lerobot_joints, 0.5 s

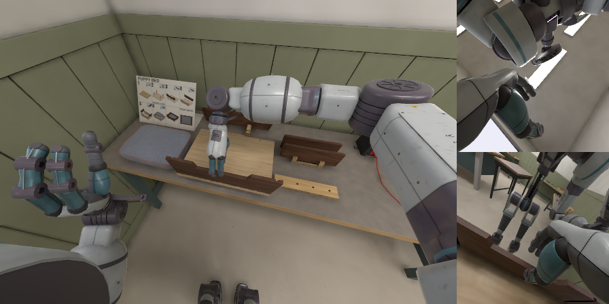R joints 95 20 -98 96 125 -87 -98, 473 69 1023, -8 -1 -100, -99 15 8, 42, tips 22 26 153, 34 89 155, 9 89 154. L joints -16 12 20 140 6 70 -1, 279 286 1332, 54 -9 84, 82 29 -49, 69, tips 21 -13 153, 34 -103 154, 9 -103 154. Torso joints 551. Base. Head 5 50. Camera 129 8 1526, 64 5 -77, 9 -100 0
{"right_j1.pos": 95.3, "right_j2.pos": 20.0, "right_j3.pos": -98.3, "right_j4.pos": 96.3, "right_j5.pos": 124.8, "right_j6.pos": -86.6, "right_j7.pos": -98.4, "right_grip.pos": 35, "right_thumb_x.pos": 21.6, "right_thumb_y.pos": 26.5, "right_thumb_z.pos": 153.0, "right_index_x.pos": 33.7, "right_index_y.pos": 89.1, "right_index_z.pos": 154.7, "right_middle_x.pos": 9.4, "right_middle_y.pos": 89.1, "right_middle_z.pos": 154.5, "left_j1.pos": -15.8, "left_j2.pos": 11.9, "left_j3.pos": 19.5, "left_j4.pos": 140.0, "left_j5.pos": 6.0, "left_j6.pos": 69.5, "left_j7.pos": -1.4, "left_grip.pos": 58, "left_thumb_x.pos": 21.0, "left_thumb_y.pos": -13.4, "left_thumb_z.pos": 152.8, "left_index_x.pos": 33.5, "left_index_y.pos": -102.9, "left_index_z.pos": 154.4, "left_middle_x.pos": 9.0, "left_middle_y.pos": -103.0, "left_middle_z.pos": 154.4, "t1.pos": 550.6, "forward.pos": 0.0, "left.pos": 0.0, "turn_left.pos": 0.0, "pan.pos": 4.9, "tilt.pos": 50.0}

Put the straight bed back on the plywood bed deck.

{"right_j1.pos": 96.3, "right_j2.pos": 40.1, "right_j3.pos": -94.0, "right_j4.pos": 112.6, "right_j5.pos": 120.4, "right_j6.pos": -60.6, "right_j7.pos": -79.6, "right_grip.pos": 17, "right_thumb_x.pos": 22.7, "right_thumb_y.pos": 44.3, "right_thumb_z.pos": 149.6, "right_index_x.pos": 32.6, "right_index_y.pos": 78.4, "right_index_z.pos": 152.2, "right_middle_x.pos": 8.9, "right_middle_y.pos": 79.2, "right_middle_z.pos": 152.0, "left_j1.pos": -15.8, "left_j2.pos": 12.0, "left_j3.pos": 19.6, "left_j4.pos": 139.8, "left_j5.pos": 6.1, "left_j6.pos": 69.6, "left_j7.pos": -1.3, "left_grip.pos": 58, "left_thumb_x.pos": 21.3, "left_thumb_y.pos": -13.9, "left_thumb_z.pos": 153.0, "left_index_x.pos": 33.5, "left_index_y.pos": -102.7, "left_index_z.pos": 154.4, "left_middle_x.pos": 9.0, "left_middle_y.pos": -103.2, "left_middle_z.pos": 154.3, "t1.pos": 551.0, "forward.pos": 0.1, "left.pos": -0.1, "turn_left.pos": 0.0, "pan.pos": 5.0, "tilt.pos": 49.9}
